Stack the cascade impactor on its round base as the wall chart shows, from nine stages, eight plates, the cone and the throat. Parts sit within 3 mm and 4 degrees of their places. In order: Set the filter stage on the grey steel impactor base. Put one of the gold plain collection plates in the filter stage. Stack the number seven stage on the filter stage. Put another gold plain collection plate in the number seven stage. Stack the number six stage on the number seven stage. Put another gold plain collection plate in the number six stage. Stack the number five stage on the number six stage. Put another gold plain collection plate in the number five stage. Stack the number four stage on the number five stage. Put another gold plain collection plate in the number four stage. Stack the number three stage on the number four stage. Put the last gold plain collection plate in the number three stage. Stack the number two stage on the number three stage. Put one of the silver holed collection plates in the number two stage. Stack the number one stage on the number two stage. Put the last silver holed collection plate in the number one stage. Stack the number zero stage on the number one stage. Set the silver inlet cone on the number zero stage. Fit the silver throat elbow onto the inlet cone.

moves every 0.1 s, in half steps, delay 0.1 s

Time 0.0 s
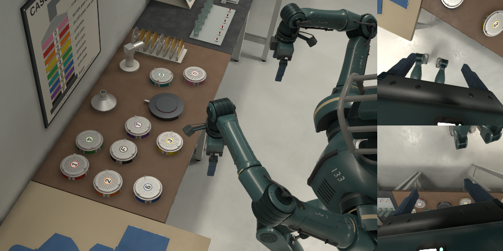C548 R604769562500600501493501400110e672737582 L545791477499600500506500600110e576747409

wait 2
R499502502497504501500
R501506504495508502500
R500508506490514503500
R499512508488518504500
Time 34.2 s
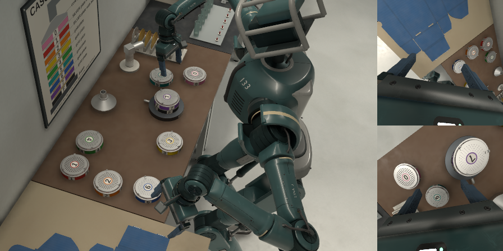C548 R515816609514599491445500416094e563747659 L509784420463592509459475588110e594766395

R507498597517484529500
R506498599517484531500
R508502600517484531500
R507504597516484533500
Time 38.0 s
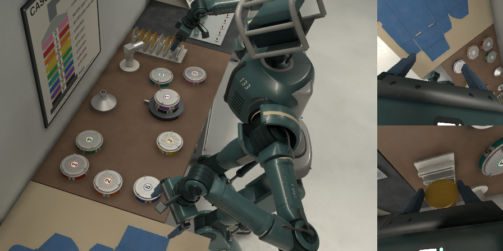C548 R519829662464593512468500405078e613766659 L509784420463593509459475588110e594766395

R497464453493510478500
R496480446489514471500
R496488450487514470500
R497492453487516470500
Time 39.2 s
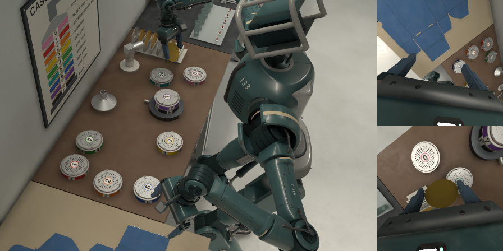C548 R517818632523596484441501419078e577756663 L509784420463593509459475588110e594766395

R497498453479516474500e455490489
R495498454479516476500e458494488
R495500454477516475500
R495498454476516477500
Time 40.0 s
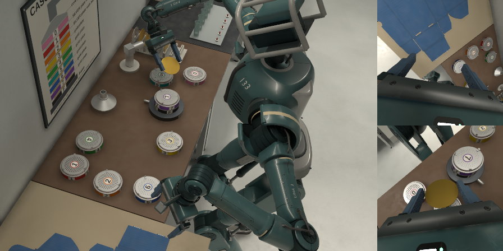C548 R515818611547570447424501435078e559755658 L509784420463593509459475588110e594766395

R494502456473516480500
R494504456473516480500
R494504456474516483500
R494504456477512486500e482512490
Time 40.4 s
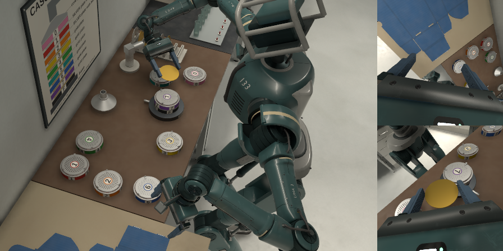C548 R513819602548551429417501444078e554760656 L509784420463593509459475588110e594766395

R495506458482510490500
R498504474
R501502492497502497500
hold
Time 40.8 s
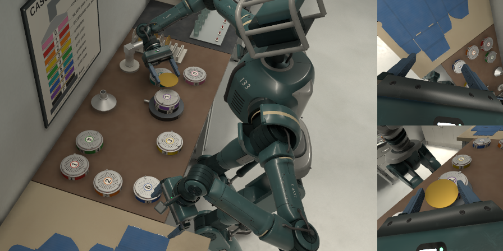C548 R513819594547540421414500449078e551762654 L509784420463593509459475588110e594766395

hold
R500502468
R501504437498500499500
R501508429
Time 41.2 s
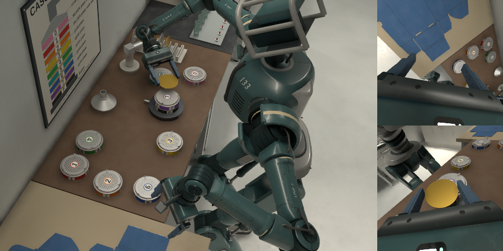C548 R513820590547539421414501449078e550763654 L509784420463593509459475588110e594766395

R499512441
R499514461
R499518478
R501518492498500499500
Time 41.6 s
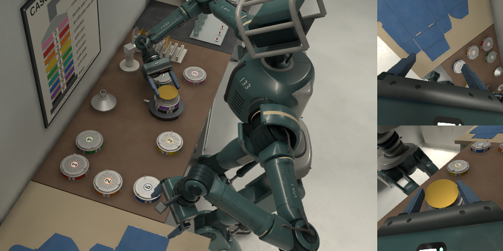C548 R512823579547538421414501449078e546765651 L509784420463593509459475588110e594766395

R501516498
R500512500500500500500
R500508500
R500504500
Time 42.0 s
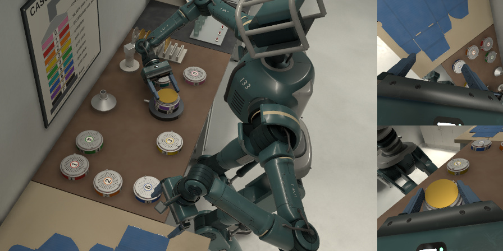C548 R512826578547538420414500449078e545767650 L509784420463593509459475588110e594766395

R500502500
hold
hold
R500502500500500500516
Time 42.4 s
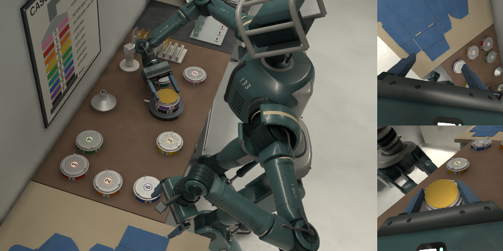C548 R512826578547538420414500449078e545767650 L509784420463593509459475588110e594766395

hold
hold
R500500500
hold
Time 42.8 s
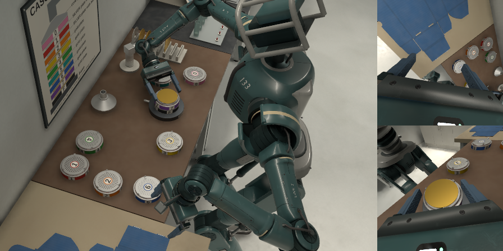C548 R512826578547538420414500449094e545767650 L509784420463593509459475588110e594766395

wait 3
R500484500e499486502
R499470496500500500516
R495468465502500501500
R491476433506502502500
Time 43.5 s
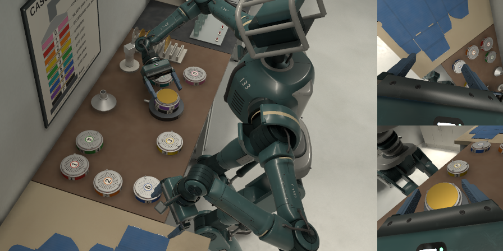C548 R512822577547538420414500449103e545765650 L509784420463593509459475588110e594766395

R487486409507504505500
R486494400510504508500e457490466
R487500398513504506500e449486457
R487502398513506506500e451490453
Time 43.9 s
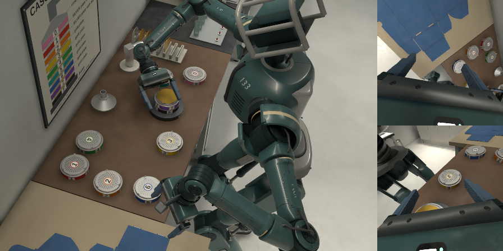C548 R510820560545544422413500451110e538763645 L509784420463593509459475588110e594766395

R487504398510506508500e449488446
R487506398510506508500
R484508399513506506500
R484508399513506506500
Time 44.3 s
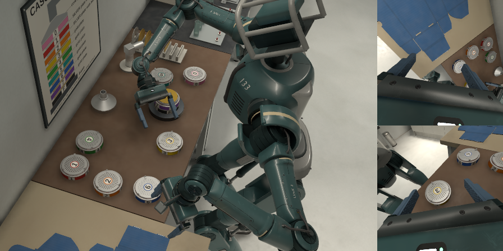C548 R506821535539554425411500454110e527761633 L509784420463593509459475588110e594767395

R486510400511506506500
R486514400511504506500
R484514399513504506500e462480400
R486516400513506506500
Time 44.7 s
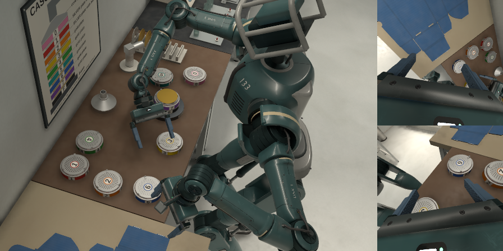C548 R503823513534562429410501457110e517759616 L509784420463593509459475588110e594766395

R486518400513506506500
R486520404511506506500
R488518418509504505500
R491516435505502504500
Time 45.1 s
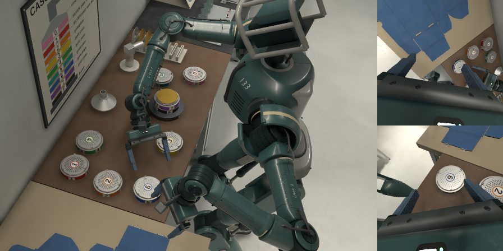C548 R500827494529569433408501460110e511757593 L509784420463593509459475588110e594766395

R493510464
R498504489
hold
hold
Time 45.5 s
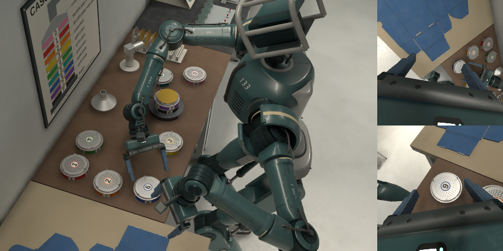C548 R499829485528571435408500461110e511758583 L509784420463593509459475588110e594766395

R496518482502502501500
R493540466
R495556471
R498556489
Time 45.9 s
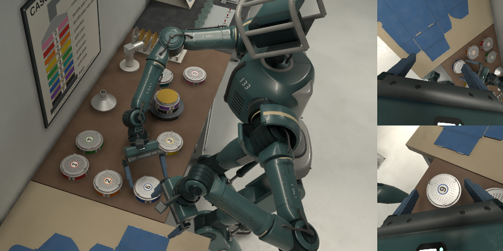C548 R498834481527571435408500462110e511762579 L509784420463593509459475588110e594766395

R499544497e505526485
R500526500e503516492
R500512500e501506496
hold
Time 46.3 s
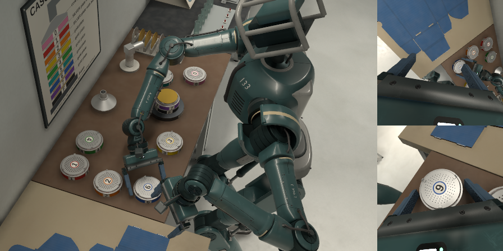C548 R498843480527571435408500462110e512768575 L509784420463593509459475588110e594766395

hold
R501500498500500500478
hold
R500500500
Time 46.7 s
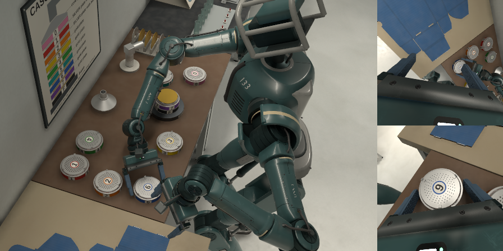C548 R497843480527571435408500462101e513769575 L509784420463593509459475588110e594766395

hold
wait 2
R500488500
R501474504
R498452523500498500500
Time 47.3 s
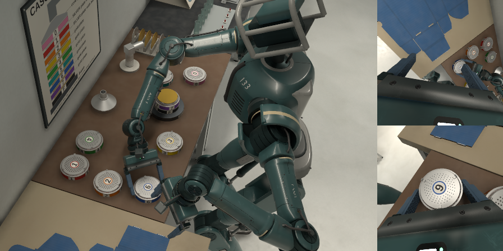C548 R498842480527571435408500462096e512768575 L509784420463593509459475588110e594766395

R498438550500494500500
R497436577500492500500
R500444593500490500500
R498454603500488500500
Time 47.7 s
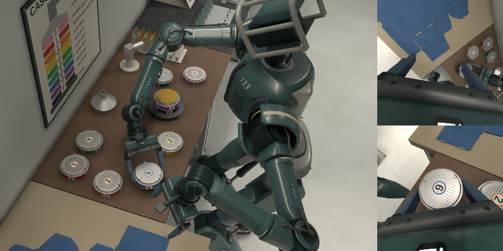C548 R497831490529572436409500459096e511759586 L509784420463593509459475588110e594766395

R499464608501486498500e512472587
R498470611499486497500e517476584
R499476612499488497500
R499480614500488500500
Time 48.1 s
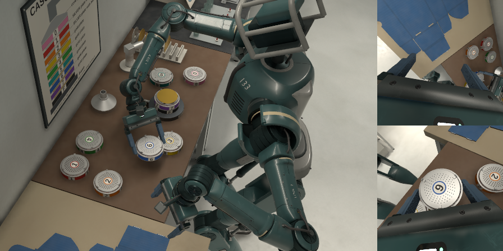C548 R497822513535571439413500451096e513752605 L509784420463593509459475588110e594766395

R499482614500486500500
R497486613501486498500
R497490613501488498500e533490562
R498494616500488500500
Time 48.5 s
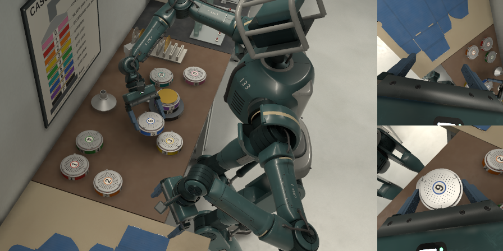C548 R497819534540571442417500444096e520751621 L509784420463593509459475588110e594766395

R498496616500486500500
R498502616502486501500
R497506613503488499500e531504540
R498508599501492498500e524500529
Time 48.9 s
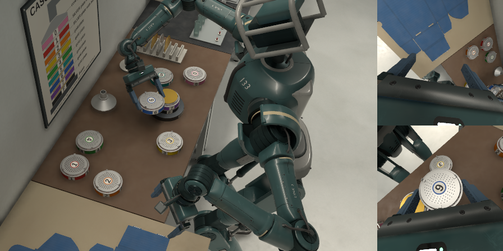C548 R497817562545571446423500436096e527750633 L509784420463593509459475588110e594766395

R499510578500494500500e521502524
R500506544500496500500
R500502517
R499500502
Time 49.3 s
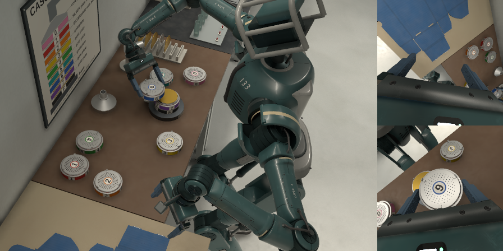C548 R497819578548571448426501432096e532751639 L509784420463593509459475588110e594766395

hold
R504500499
R530500500
R558502503
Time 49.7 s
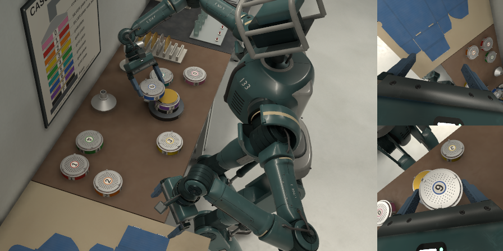C548 R497819578548571449427501432096e532751639 L509784420463593509459475588110e594766395

R564506505
R554508504
R535512502
R521516501
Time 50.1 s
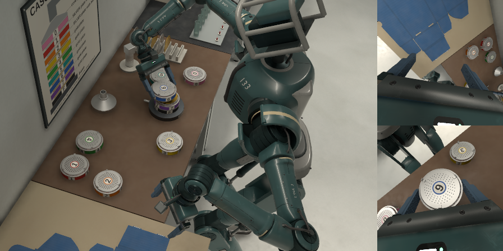C548 R508820579548571449426501432096e539751646 L509784420463593509459475588110e594766395

R508520501
R502522501e495502496
R500520500
R500514500
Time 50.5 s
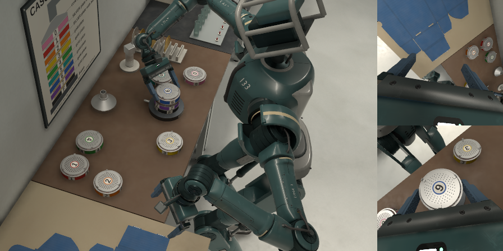C548 R512824579548571449426501432096e540752646 L509784420463593509459475588110e594766395

R500508500
hold
hold
R500502500500500500514
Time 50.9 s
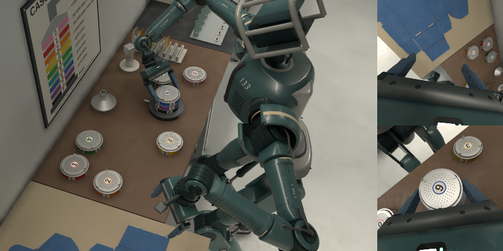C548 R512827579548571448427500432096e539753646 L509784420463593509459475588110e594766395

hold
hold
hold
hold
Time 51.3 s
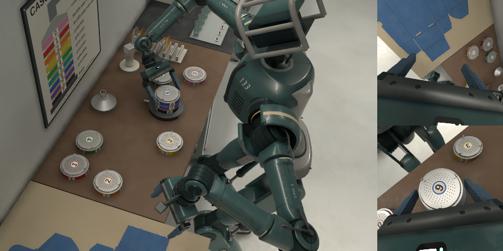C548 R512827579548571448427500432110e539753646 L509784420463593509459475588110e594766395

hold
R500470500
R500444506502500501484
R501444534508496507500
R501458566514490513500
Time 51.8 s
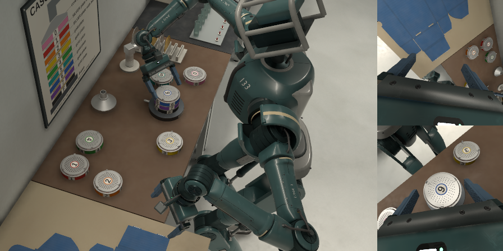C548 R512820580548572450427501432105e541750647 L509784420463593509459475588110e594766395

R500474578519486519500
R499486576521486524500
R500492574523486525500
R499494576523484525500
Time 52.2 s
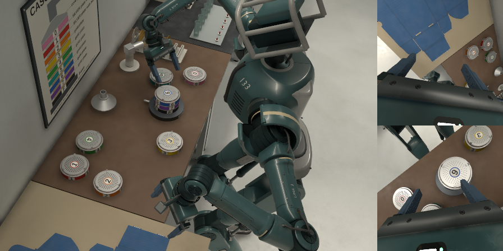C548 R512815596539585465433500426094e550746653 L509784420463593509459475588110e594766395

R499498576522484527500
R501500577522486529500
R501500577520486528500
R499502576518484527500
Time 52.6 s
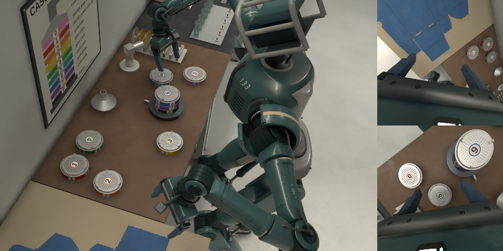C548 R512814611526595481441500420094e561746658 L509784420463593509459475588110e594766395

R497502575517484529500
R499502578519486530500
R499504578517486529500
R499506578517486531500
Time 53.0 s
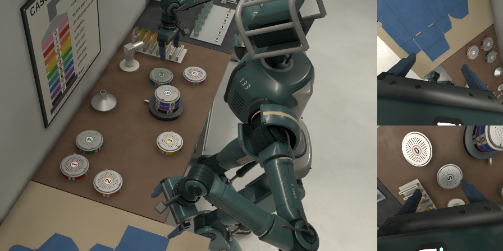C548 R512814628506600497450500413094e576752663 L509784420463593509459475588110e594766395

R497506577515486531500
R497508575515486531500
R497510575514486532500
R499510576512486532500
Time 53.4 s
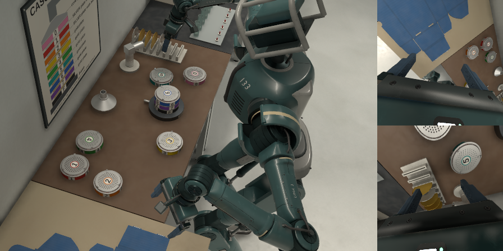C548 R512816646480598508461500408094e593761664 L509784420463593509459475588110e594766395

R499510571510488525500
R498510561509492518500
R499508534505496510500
R501504511
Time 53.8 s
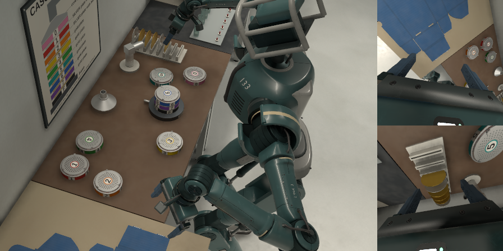C548 R512819661463592513468501405094e606768661 L509784420463593509459475588110e594766395

R500500500
hold
R499504502
R501520511498500499500
R502540520499500497500
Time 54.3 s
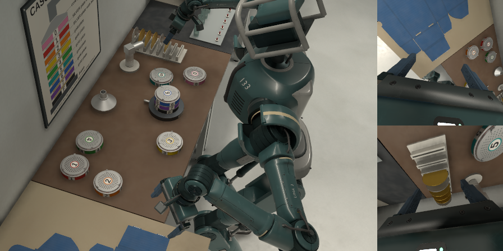C548 R512819661463592513468501405094e607768661 L509784420463593509459475588110e594766395

R500560517
R499570508500500500496e485478506
R499554502e485478506
R500532500e490488503
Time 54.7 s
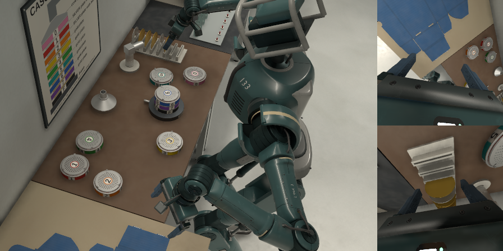C548 R512831664464592512468500405093e606766662 L509784420463593509459475588110e594766395

R501512498e496498501
Re500498500
hold
R500500500500500500482
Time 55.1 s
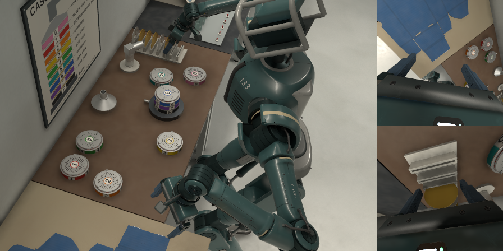C548 R512835664464592513468500405090e604764662 L509784420463593509459475588110e594766395

hold
hold
hold
hold
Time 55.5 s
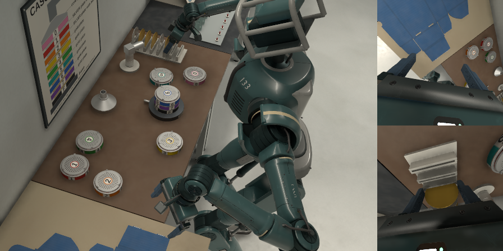C548 R512835664464592513468500405078e604764662 L509784420463593509459475588110e594766395

R500500500500500500493
R500500500500500500504
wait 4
R500488500
R500472500
R500454500
R499440497499502497500
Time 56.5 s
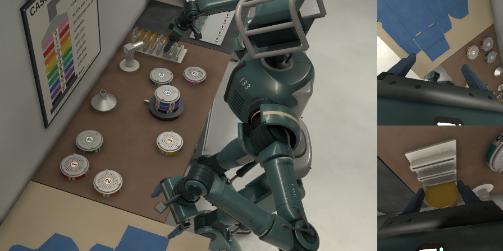C548 R512832664464592513468500405078e605764662 L509784420463593509459475588110e594766395

R502442477496506488500
R501454454493510478500
R501468448490512473500
R502480450487514470500
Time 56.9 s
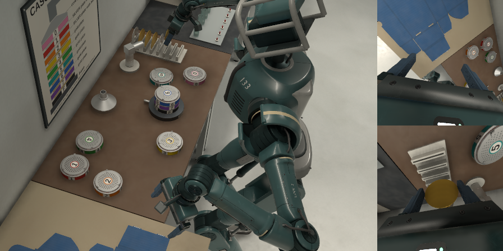C548 R513821659472595511464500407078e602763662 L509784420463593509459475588110e594766395

R502488452486516468500
R502490452486516468500
R502490450485514469500
R502490450484514471500
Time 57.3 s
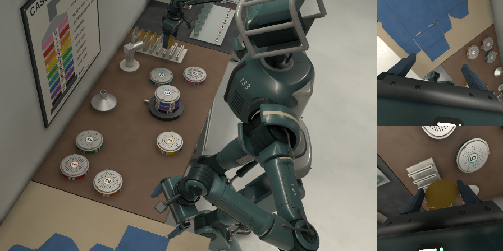C548 R513817649495600503454500411078e588758664 L509784420463593509459475588110e594766395

R502492450483516471500
R501494449483516471500
R500494451482516473500
R500494451479514474500
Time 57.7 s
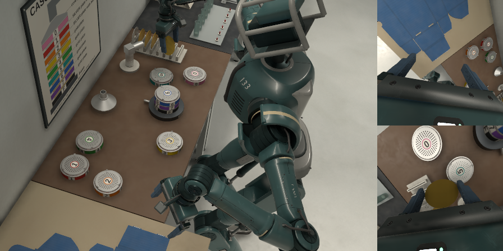C548 R513815638516598490444501417078e576755663 L509784420463593509459475588110e594766395

R502494452478514473500e458486488
R501496449479516474500e462486489
R498494451479516476500e462498489
R500498451477514475500e468500489
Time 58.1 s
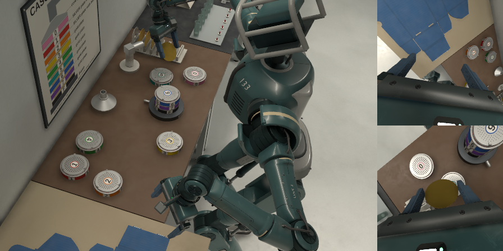C548 R513814627533590472435500424078e567752661 L509784420463593509459475588110e594766395

R502500452477516475500e470504490
R500496451476516477500
R500498451476516477500
R500500451476516479500
